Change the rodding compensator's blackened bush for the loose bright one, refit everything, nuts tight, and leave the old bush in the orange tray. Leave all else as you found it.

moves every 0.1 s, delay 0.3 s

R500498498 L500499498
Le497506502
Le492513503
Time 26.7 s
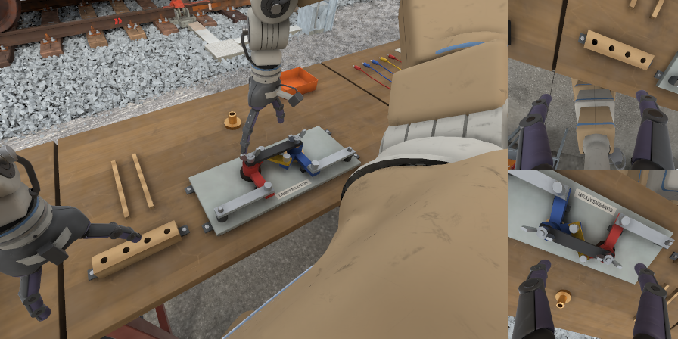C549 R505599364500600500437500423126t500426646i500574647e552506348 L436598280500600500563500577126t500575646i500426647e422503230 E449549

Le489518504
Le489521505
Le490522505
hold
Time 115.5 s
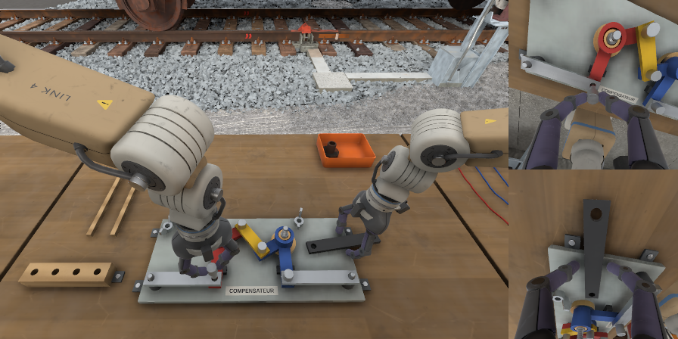C545 R553632320479598497516500401041t500471646i500529646e603534293 L479614297500600500593500538013t500514645i500485646e431520299 E500545

R499501498t500506500i500495500 L499499499
R500500498t500502500i500497500
R502500498500501500500t500508498i500488497
R505500496500502500500t500514496i500480494
R508500495500504500500t500516495i500478493
R511499495500506500500t500514496i500483495
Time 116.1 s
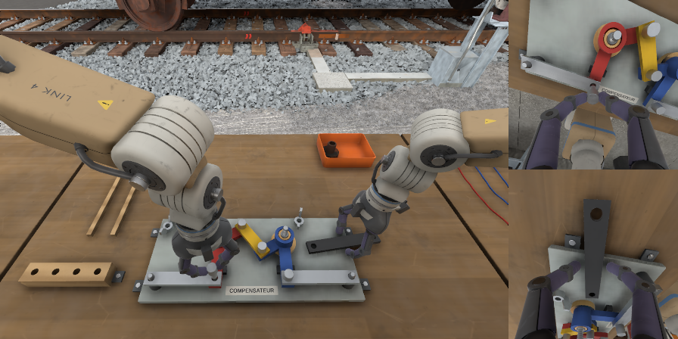C545 R553632320479598497516500401037t500473646i500527646e604534293 L479614297500600500593500538013t500514645i500485646e431520299 E500545

R513499494500506499500t500514496i500484495e507497495
R513499495500505500500
R510500496499504504500i500483494
R507501497499503509500t500510497i500485495
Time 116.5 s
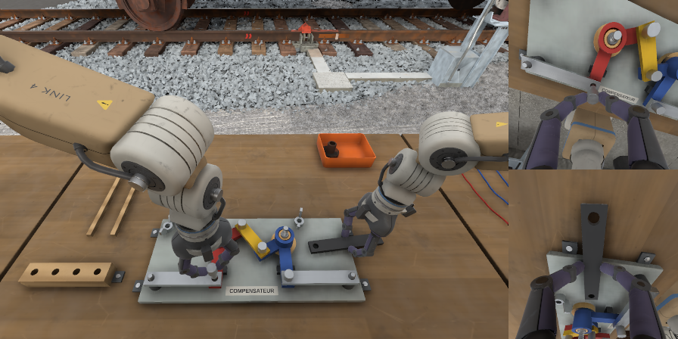C545 R556632319479598498511501401023t500479645i500518644e607534291 L479614296500600500593500538013t500514645i500485646e431520299 E500545

R506501498500501508500t500505499i500492498
R504501498500501506500t500507498i500489497
R502501498t500509497i500487496
R500500498500500501500t500511496i500485495
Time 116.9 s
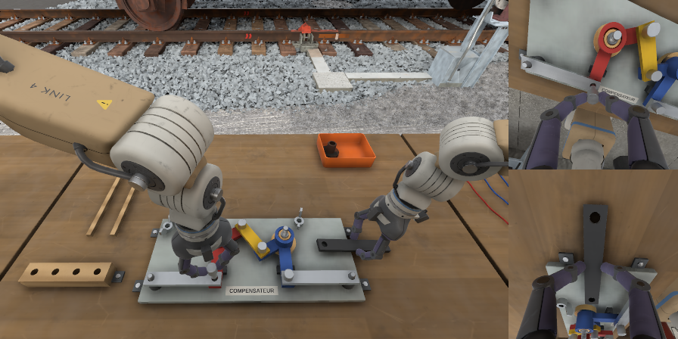C545 R560632318471596499504500400023t500480645i500519645e615535286 L479614296500600500593500538013t500514645i500485646e431520299 E500545

Rt500513496i500483494
R499500499t500513495i500482493
R499498499t500514495i500480493
hold
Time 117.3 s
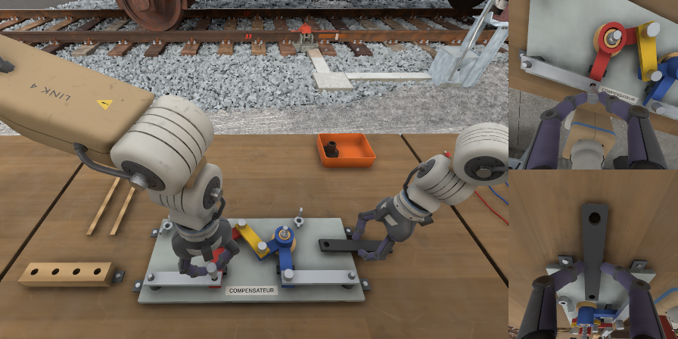C545 R561633318468595499504500400023t500480645i500519645e616536285 L479614297500600500593500538013t500514645i500485646e431520299 E500545

hold
hold
R499498499
hold
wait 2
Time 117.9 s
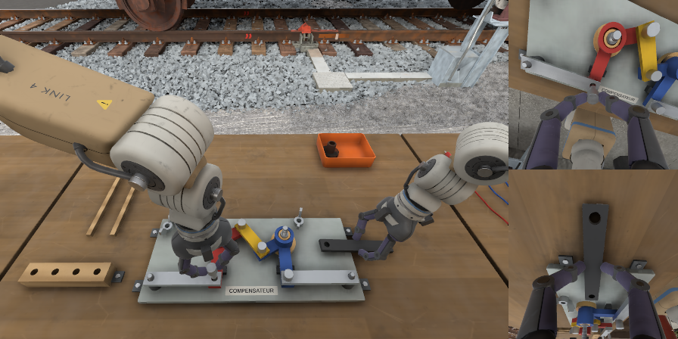C545 R561632318468595499504500400022t500480645i500519645e616536284 L479614296500600500593500538013t500514645i500485646e431520299 E500545

Ri500482493
R499499498t500507498i500491497
R498500498t500499500i500500501
Rt500498500i500502500
R498500499t500497500i500503500
hold
R499499499i500502500
hold
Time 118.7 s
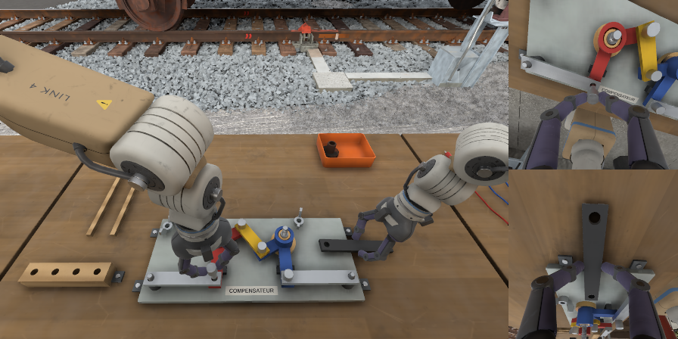C545 R561633318468595499504500400026t500478646i500520646e616536285 L479614296500600500593500538013t500514645i500485646e431520299 E500545

Rt500499500i500502500
Rt500498500i500502501
Ri500503501
R499500499
R499503499500499500500
R500504499
hold
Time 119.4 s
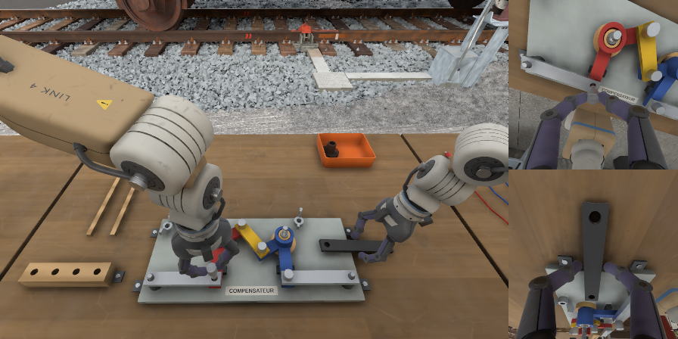C545 R561633318468595499504500400034t500474646i500525646e616536285 L479614296500600500593500538013t500514645i500485646e431520299 E500545

hold
hold
R499497499t500506500i500493500
R499496499t500502500i500496499
Rt500509498i500485496
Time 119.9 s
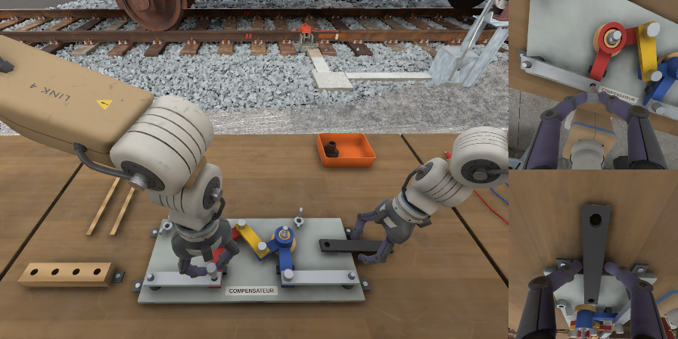C545 R561635318468595498505500400034t500474646i500525647e615537285 L479614296500600500593500538013t500514645i500485646e431520299 E500545

R499496499t500504500i500495500
R499491499t500501500i500499500
R497483500t500509497i500487495
R491469500500500499500t500518492i500473487
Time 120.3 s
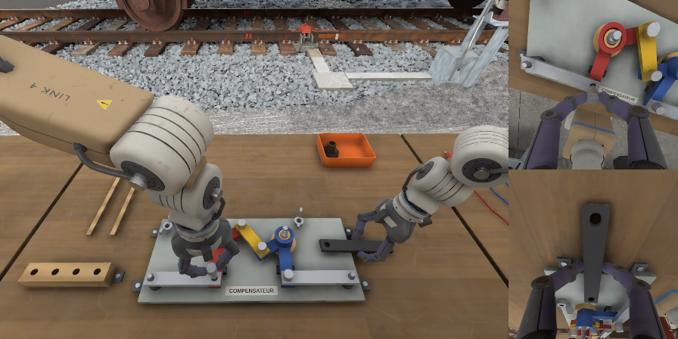C545 R561634318468595499505500400024t500478646i500519646e616537285 L479614296500600500593500538013t500514645i500485646e431520299 E500545

R482457499t500522490i500469484
R466450499499500498500t500517493i500477489
R455451500499501497500t500493505i500513508
R467470500t500497503i500503504
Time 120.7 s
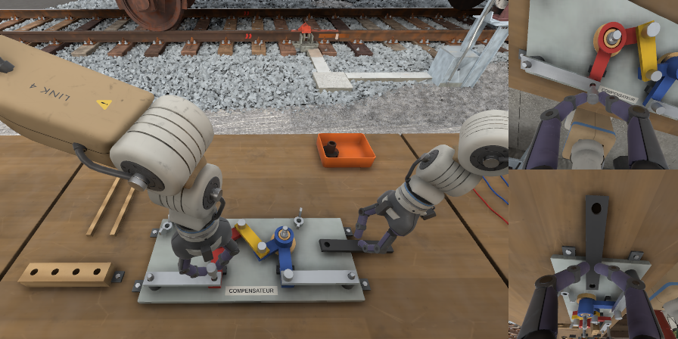C545 R558622318468595499505501400000t500491641i500502639e615530284 L478614296500600500593500538013t500514645i500485646e431520299 E500545

R487489499t500494504i500512506
hold
R501499499500500500500t500495501i500509502
R500499499t500486500i500516501
